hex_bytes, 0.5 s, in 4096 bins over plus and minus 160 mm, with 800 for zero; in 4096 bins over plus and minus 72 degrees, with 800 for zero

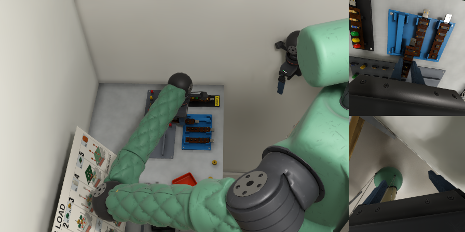R 363 1381 1161, -1 100 0, 68 1 74, 110. L -54 1455 1053, 0 100 0, -13 0 -99, 22. Base. Camera 2359, -5 80 59, 100 6 0

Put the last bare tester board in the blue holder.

7FC8007FF800800800000AAB68F8AD8018007A7DF3800800800
